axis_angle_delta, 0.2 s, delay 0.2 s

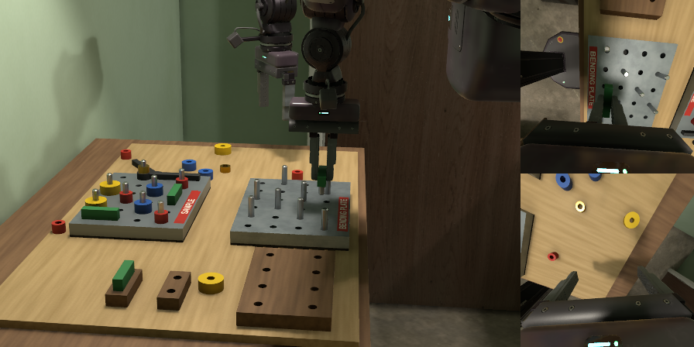R 443 -336 119, 0 0 -100, 50 -87 0, 110. L 332 11 100, 0 1 -100, 100 0 0, 13. Base. Camera 297 1242 523, 11 -94 -33, -99 -11 0

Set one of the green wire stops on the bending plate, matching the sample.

right position: 0.1 0.1 0.0
left position: -0.8 -1.2 -2.6; rotation: -1.00 -0.04 0.07 0.4; gripper: 0.0
base: 0.0 0.0 0.0
